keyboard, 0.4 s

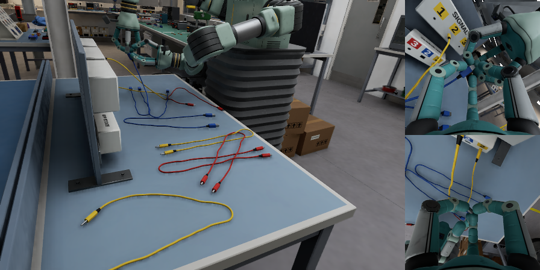R -289 198 1062, -10 99 -3, -29 0 96, 9, tips 0 -15 132, 8 5 129, -10 8 132. L -257 194 1060, -98 -14 -13, 13 -99 9, 25, tips 0 21 146, 18 -10 147, -18 -10 147. Base. Camera 384, 4 46 89, 100 -8 0

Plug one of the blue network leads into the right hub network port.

R> x9 middle -1 -1 0
